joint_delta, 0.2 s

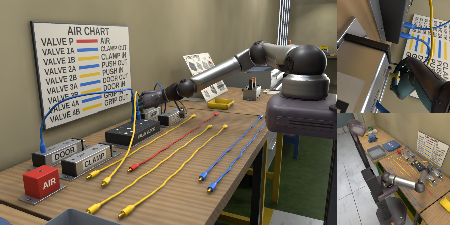R joints 56 87 67 92 -7 -18 -145, 728 -74 58, 82 -36 -46, 42 91 4, 0, tips 15 37 106, 18 60 109, 7 45 62, -10 43 56, -22 42 50. Torso joints 718. Base. Camera -1 1032 366, 46 -86 -24, -88 -47 -2

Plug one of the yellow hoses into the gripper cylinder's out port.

R499496500499503501501499t505524483i507473480m500500500r500499500l500500500 B500500500
